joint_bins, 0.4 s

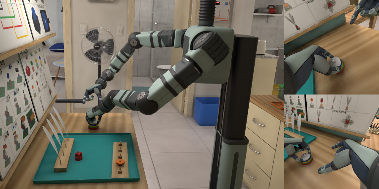R joints 91 22 -14 58 -66 -3 7, 569 -222 903, -15 69 -71, 98 21 -1, 52, tips 13 -5 105, 13 84 105, 5 37 62, -8 34 55. L joints 45 6 107 73 13 52 -71, 544 -106 838, 7 -44 -90, -99 -15 -1, 20, tips 12 -17 104, 12 -60 106, 6 -38 53, -8 -36 46. Torso joints 819. Base. Camera 325 1257 1364, -1 -96 -27, -100 0 4

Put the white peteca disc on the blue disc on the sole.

128 128 128 128 128 128 128 166 128 128 128 128 128 128 128 128 128 128 128 128 128 127 128 127 128 127 128 69 128 132 128 128 124 128 128 128 128 128 128 128 128 128 128 128
